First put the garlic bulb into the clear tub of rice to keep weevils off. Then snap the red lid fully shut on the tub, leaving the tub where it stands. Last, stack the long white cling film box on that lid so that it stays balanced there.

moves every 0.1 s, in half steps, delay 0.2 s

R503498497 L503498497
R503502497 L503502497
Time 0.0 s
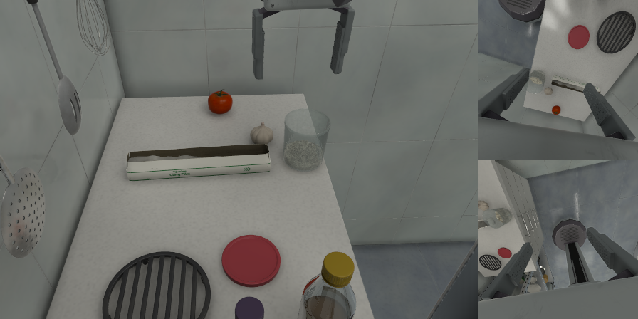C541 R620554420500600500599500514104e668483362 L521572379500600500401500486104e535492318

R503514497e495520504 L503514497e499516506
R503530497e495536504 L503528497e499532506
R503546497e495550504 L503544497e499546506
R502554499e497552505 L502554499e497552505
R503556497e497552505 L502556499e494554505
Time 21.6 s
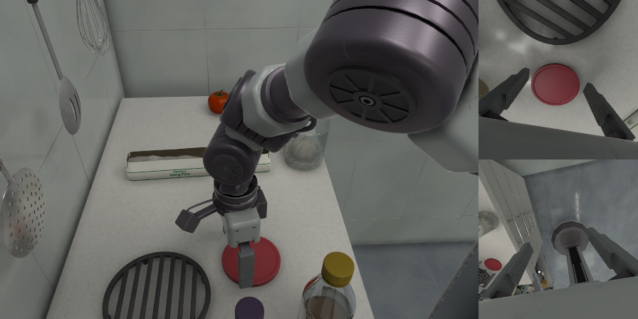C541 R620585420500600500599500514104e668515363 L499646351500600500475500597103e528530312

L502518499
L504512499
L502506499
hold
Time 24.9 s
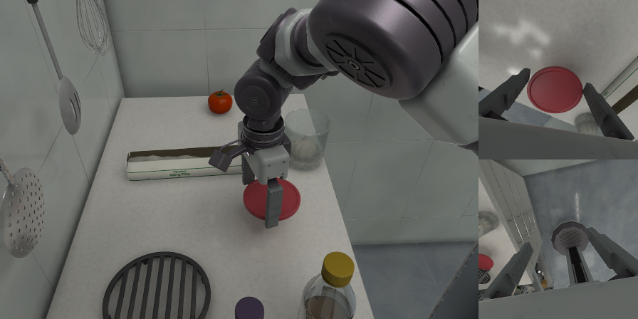C541 R620585420500600500599500514104e668514363 L510633374500600500465500594101e530528321

L547448593500488500500e516514570
L549460594500488500500e516522580
L548472597502488499500e522526588
L548484597501488502500e529528592
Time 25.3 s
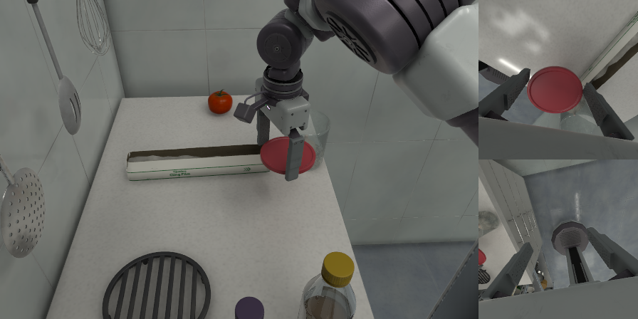C541 R621585420500600500599500514104e668514363 L519623392500600500457500590101e533529332

L547494596501488502500e540526594
L544500585503490500500
L537500571502492499500e538526572
L525498547e522528552
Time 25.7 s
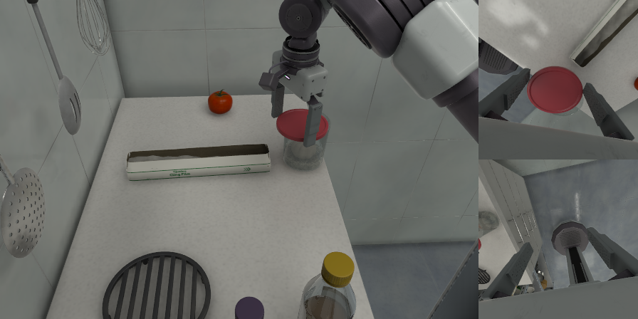C541 R620585420500600500599500514104e668514362 L527620411500600499450500587101e538534348

Le510522531
hold
L502498496
hold
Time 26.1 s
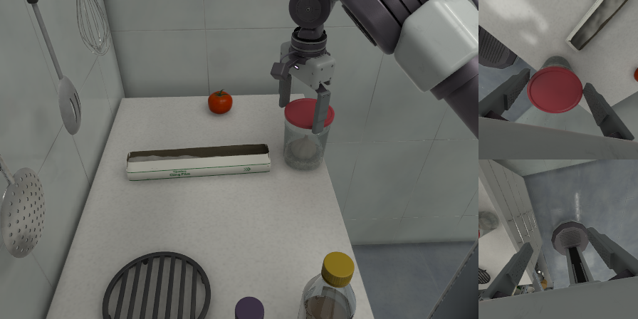C541 R620585420500600500599500514104e668514362 L532620420500600500448500585101e543538358

hold
hold
hold
hold
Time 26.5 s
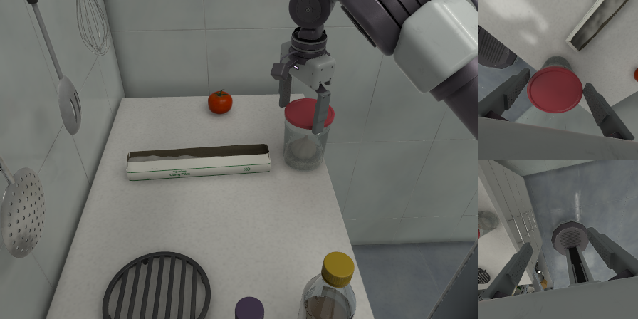C541 R620585420500600500599500514104e668514362 L532620419500600500448500585101e543538358

hold
hold
hold
L502500499
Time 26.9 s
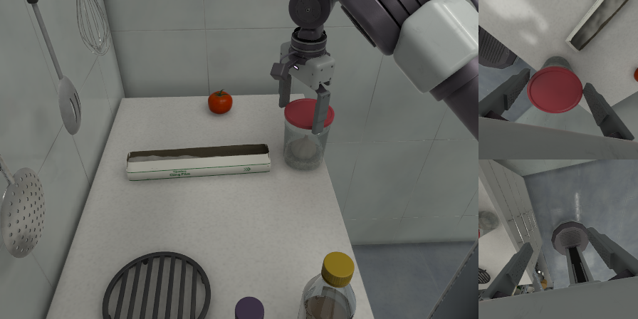C541 R620585420500600500599500514104e668514362 L532620419500600500448500585101e543538358

L502504499
L502508499
L503510497
L502510499501498502500
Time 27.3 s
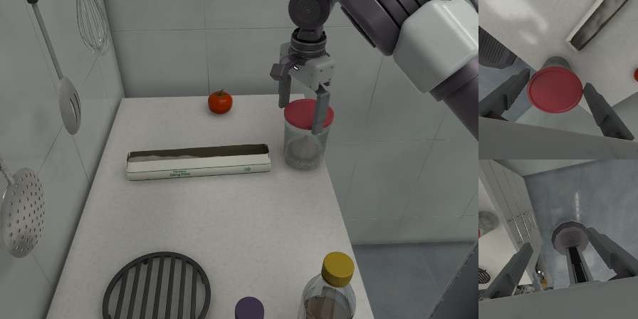C541 R620585420500600500599500514104e668514362 L531621420500600500448500585101e543538358

L502510499
L503508497
L503508497
L503506497
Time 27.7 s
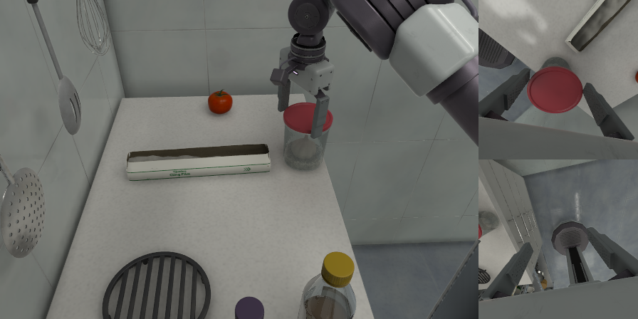C541 R620585420500600500599500514104e668514362 L531624420500600500447499585101e542539358

L503506497
hold
hold
hold
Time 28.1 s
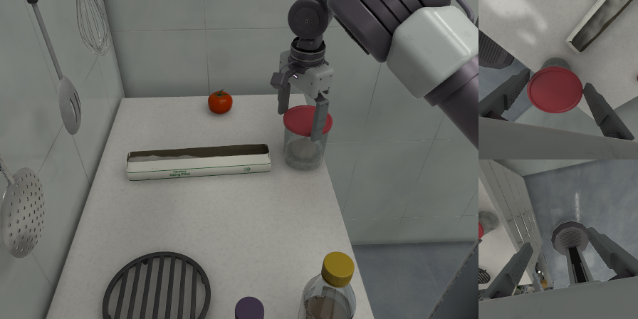C541 R620585420500600500599500514104e668514362 L531625420500600500447499585101e541540358

hold
hold
hold
hold
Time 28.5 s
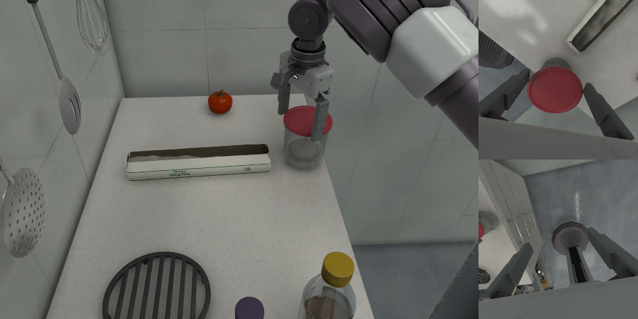C541 R620585420500600500599500514104e668514362 L531625420500600500447499585101e541540358

hold
hold
L502498499500500500510
hold
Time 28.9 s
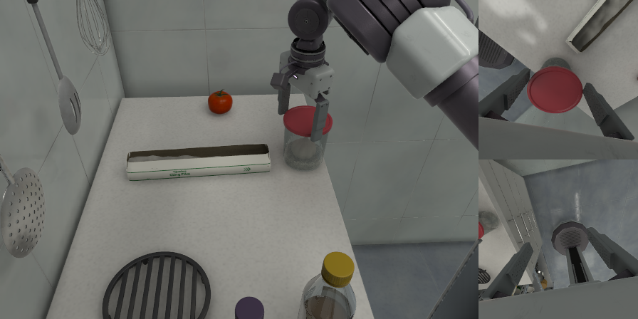C541 R620585420500600500599500514104e668514362 L531625420500600500447499585101e541540358

hold
L503496497
L503492497
L506486498
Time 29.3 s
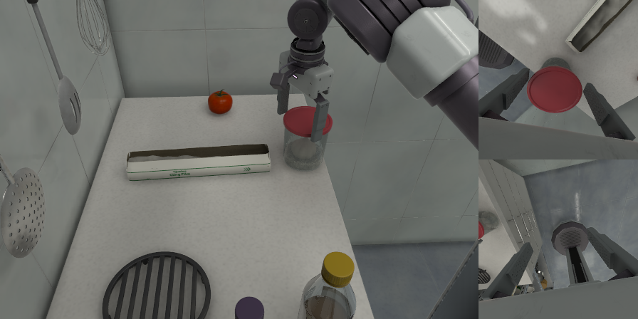C541 R620585420500600500599500514104e668514362 L531625420500600500447500585104e541540358

L507482499
L514480504e513502515
L520482509e512510521
L526488513e509518524
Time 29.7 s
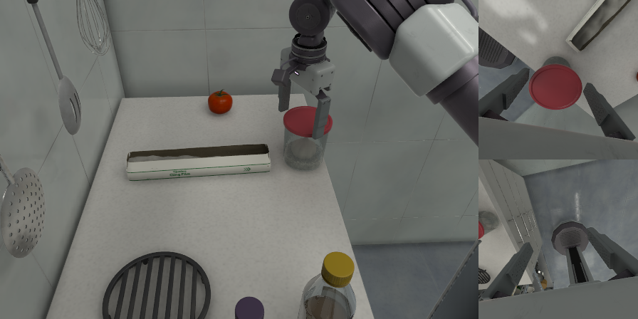C541 R620585420500600500599500514104e668514362 L532623420500600500447500585104e542539358

L524494511e506522526
L519498508e505518522
hold
hold
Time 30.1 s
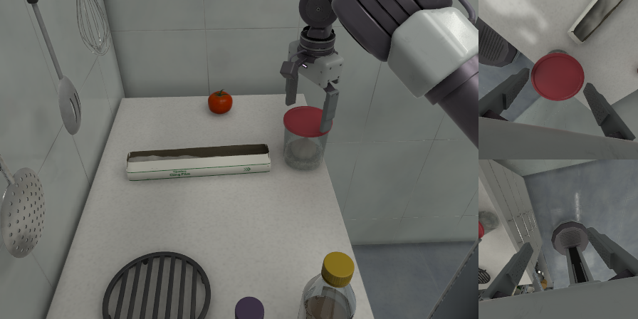C541 R620585420500600500599500514104e668514362 L536621423500600500447500585104e543541361

hold
hold
hold
hold
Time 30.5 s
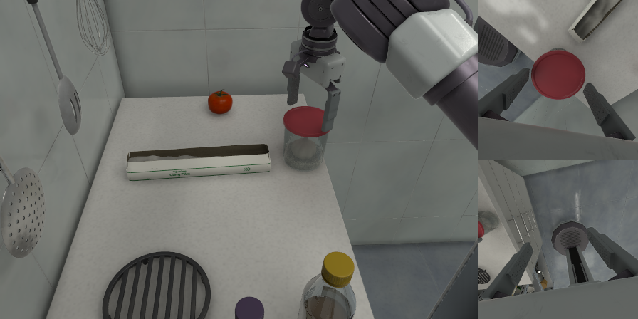C541 R620585420500600500599500514104e668514362 L537621423500600500447500585104e543542362

hold
L503498497500500500462
hold
hold
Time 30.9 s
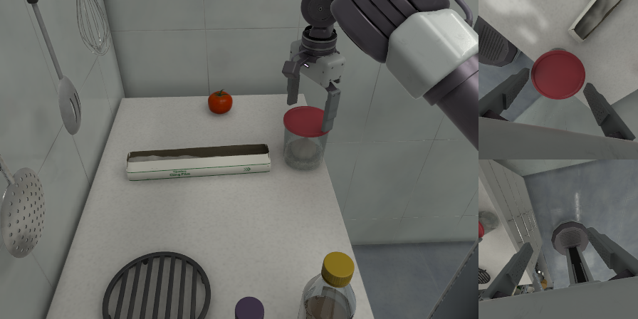C541 R620585420500600500599500514104e668514362 L537621423500600500447500585104e543542362

hold
hold
hold
hold
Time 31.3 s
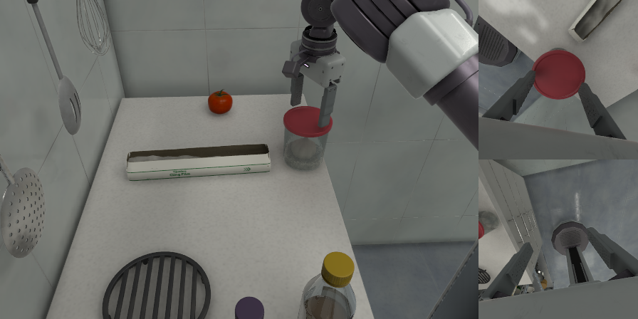C541 R620585420500600500599500514104e668514362 L537621423500600500447500585076e543542362

hold
hold
hold
L502502496
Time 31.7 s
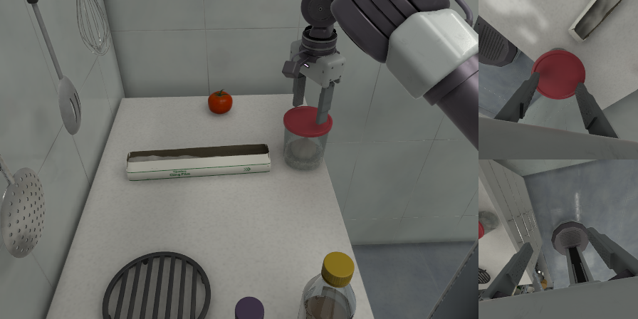C541 R620585420500600500599500514104e668514362 L537621423500600500447500585066e543542362

L502508496
L503514497
L502518499e505502506
L503520497
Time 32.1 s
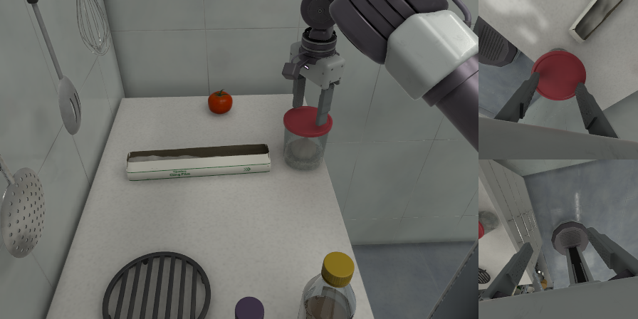C541 R620585420500600500599500514104e668514362 L537622423500600500447500585066e543542362

L503518497
L503518497
L502524499e501510507
L502530499
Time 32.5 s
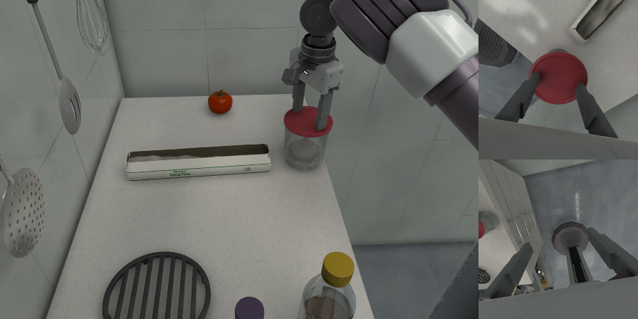C541 R621585420500600500599500514104e668514362 L537625423500600500447500585066e543542362

L500534497
L500536497
L500536497
hold
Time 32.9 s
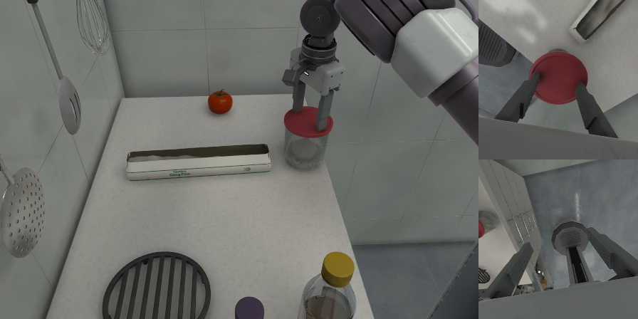C541 R621585419500600500599500514104e668515363 L537625423500600501447499585065e543542362

hold
hold
hold
hold
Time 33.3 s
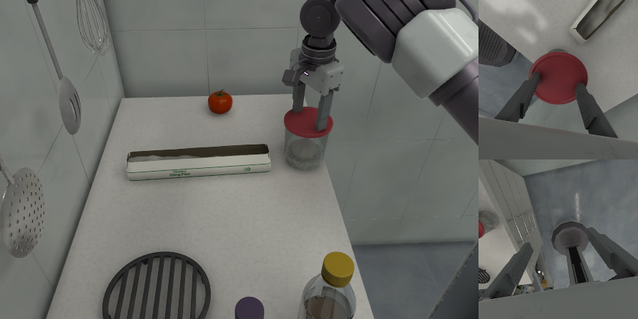C541 R621585419500600500599500514104e667515363 L537625423500600501447499585065e543542362

hold
hold
L502526499499502498505
L502516499
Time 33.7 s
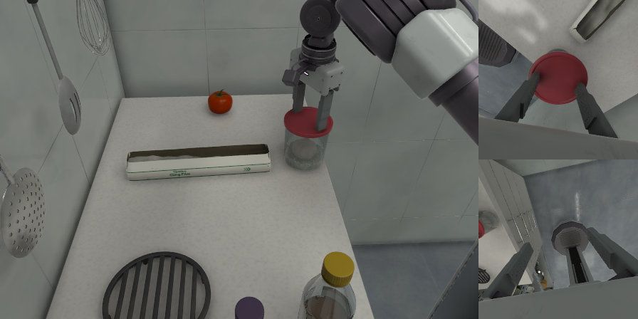C541 R621585419500600500599500514104e667515363 L537625423500600501447499585065e543542362

L499500498498502501500
L492482496500502503500e498506504
L477472493498506507500e498514510
L460466489499512511500e499512511
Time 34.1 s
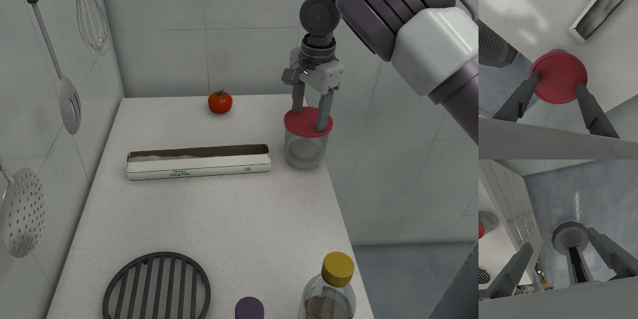C541 R620585420500600500599500514104e668515363 L537625423499600499448500585070e544542362

L439478483497516515500e502510512
L418494479495520519500e500512510
L398510480492520522500e500522516
L387518481492522522500
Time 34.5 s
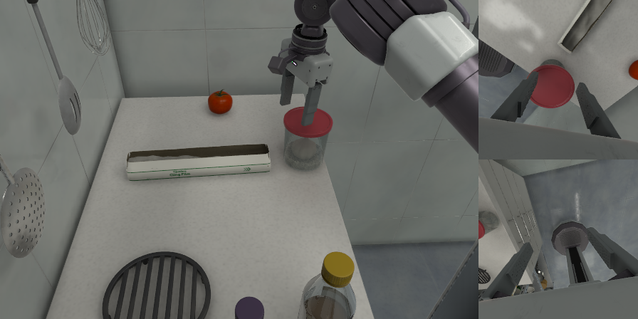C541 R620585420500600500599500514104e668514362 L527620421492600499455498589070e543543363

L384522481492522522500
L384522478492522522500e499520511
L387524479493522523500e496518511
L391526480493522523500
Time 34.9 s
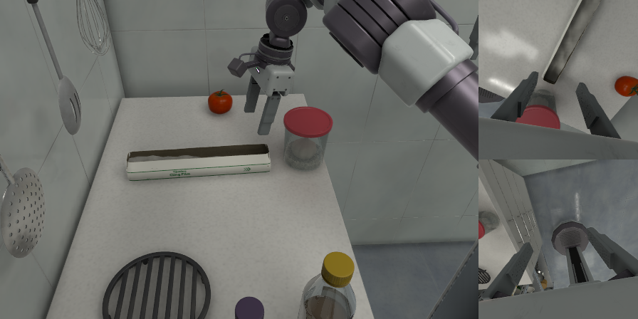C541 R620585420500600500599500514104e668514362 L505624418478597495469498595070e542547364

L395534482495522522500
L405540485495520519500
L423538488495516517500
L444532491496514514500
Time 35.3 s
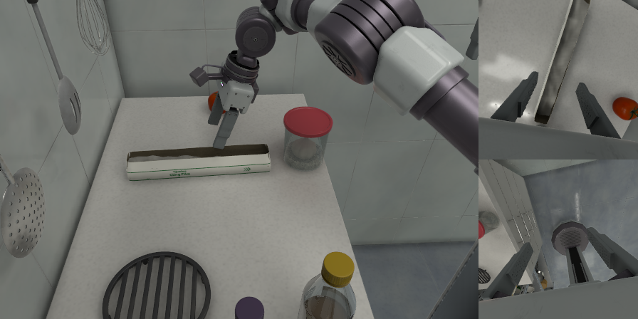C541 R621585420500600500599500514104e668514362 L484630414464593495483499599070e540551364

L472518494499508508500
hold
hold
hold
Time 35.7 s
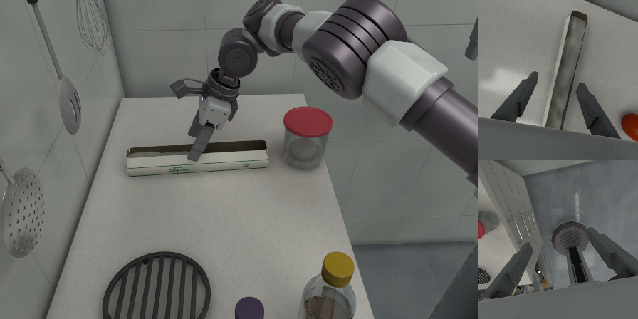C541 R620585420500600500599500514104e668514362 L474636413457590496491501600070e537556364

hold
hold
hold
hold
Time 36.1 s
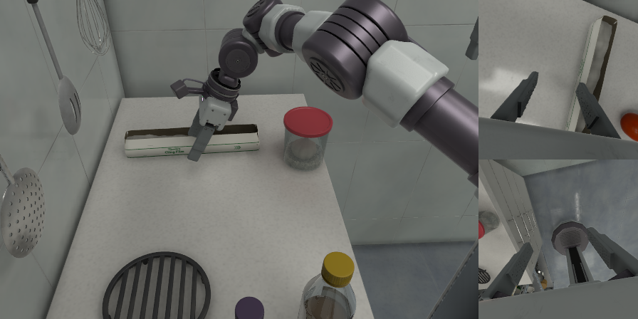C541 R620585420500600500599500514104e668514362 L474636413457590496491500600070e537556364

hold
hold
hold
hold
